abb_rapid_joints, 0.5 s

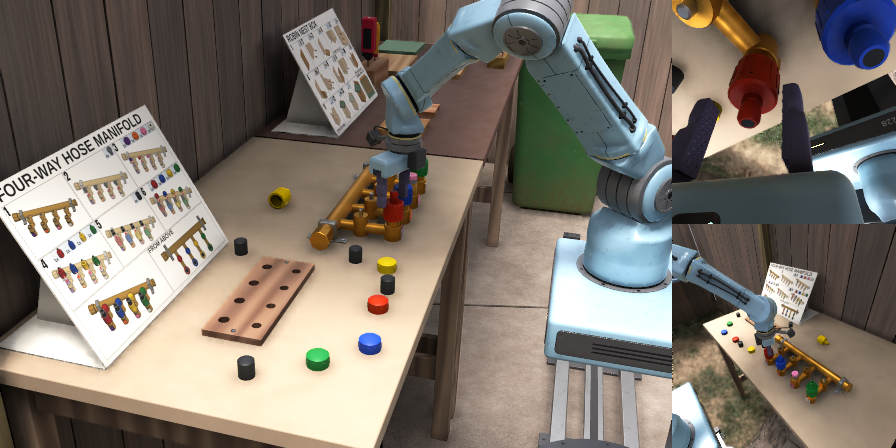R joints -48 39 -65 119 31 61 144, 483 11 91, 1 1 -100, -42 -91 -2, 54. Torso joints 494. Camera 204 1311 662, 27 -86 -44, -95 -30 0
MoveAbsJ [-47.9,38.8,-64.7,119.4,30.9,60.7,144.4], vmax, fine, tool0;
g_MoveTo 54.3;
Set_torso [494.0];

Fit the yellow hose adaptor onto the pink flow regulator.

MoveAbsJ [-22.4,37.1,-44.6,102.8,27.5,71.0,108.1], vmax, fine, tool0;
